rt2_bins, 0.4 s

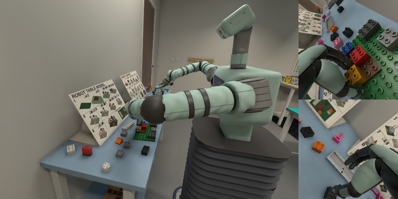R 442 -369 132, 0 0 -100, 99 10 0, 46, tips 12 10 104, 17 68 105, 3 69 105. L 498 -3 34, -1 -2 -100, -14 99 -2, 47, tips 13 -9 105, 18 -69 106, 4 -69 105. Base. Camera 291 714 483, 19 -92 -33, -97 -22 5

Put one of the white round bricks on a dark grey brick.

0 128 128 128 128 128 128 107 128 128 128 128 128 128 128 128 128 130 145 153 128 128 133 110 128 128 128 128 128 128 128 128 128 128 128 128
